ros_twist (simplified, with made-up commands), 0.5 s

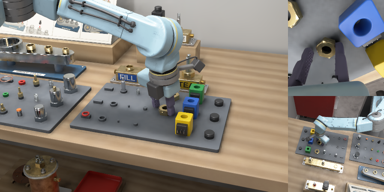R 510 -464 27, 15 -8 -99, -48 -88 0, 42. Camera -237 -680 496, 82 31 -49, 34 -94 -3

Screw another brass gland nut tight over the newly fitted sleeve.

twist: {linear: {x: 0.000, y: 0.000, z: 0.000}, angular: {x: 0.00, y: 0.00, z: 0.00}}
gripper: {position: 0.023}
